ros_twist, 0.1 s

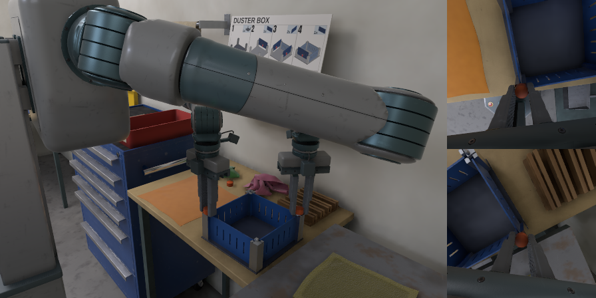R 531 -247 950, 0 0 -100, 87 -50 0, 25. L 325 -99 946, 0 0 -100, 12 -99 0, 25. Base. Camera -95 -774 1428, 54 77 -36, 82 -57 1

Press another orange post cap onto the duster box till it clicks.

right_twist: {linear: {x: -0.005, y: -0.002, z: 0.016}, angular: {x: 0.00, y: 0.00, z: 0.00}}
right_gripper: {position: 0.015}
left_twist: {linear: {x: -0.002, y: 0.001, z: -0.009}, angular: {x: 0.02, y: 0.02, z: 0.00}}
left_gripper: {position: 0.015}
cmd_vel: {linear: {x: 0.000, y: 0.000}, angular: {z: 0.00}}
